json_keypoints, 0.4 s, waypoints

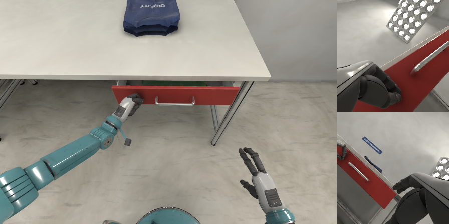R 318 -246 722, 73 12 -67, 66 11 74, 96, tips 15 -12 123, 21 105 124, 4 106 125. L 609 123 699, 73 -43 -53, -46 27 -85, 0, tips 15 -41 124, 21 -51 126, 5 -47 123. Base. Head 0 56. Camera 176 0 1261, 56 0 -83, 0 -100 0
{"right": {"points": [230.2, -260.3, 801.9, 280.1, -252.1, 678.6, 356.5, -239.3, 764.9], "thumb": [15.4, -12.1, 123.0], "index": [21.3, 105.2, 124.4], "middle": [4.4, 106.4, 125.0]}, "left": {"points": [521.6, 174.9, 762.7, 604.6, 125.8, 690.5, 613.7, 120.5, 707.5], "thumb": [14.8, -40.9, 124.3], "index": [21.2, -50.8, 125.6], "middle": [4.5, -47.5, 123.4]}, "base": [0.0, 0.0, 0.000], "head": [0.001, 0.979]}

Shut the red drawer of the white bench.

{"right": {"points": [230.6, -260.3, 801.8, 280.5, -252.0, 678.4, 356.9, -239.2, 764.7], "thumb": [15.7, -11.9, 123.4], "index": [21.3, 104.8, 124.8]}, "left": {"points": [544.6, 175.5, 763.0, 627.4, 126.7, 690.5, 636.7, 121.4, 707.4], "thumb": [14.8, -44.8, 123.3], "index": [20.7, -47.7, 124.5], "middle": [4.2, -49.9, 124.6]}, "base": [0.1, 0.0, 0.000], "head": [0.001, 0.976]}
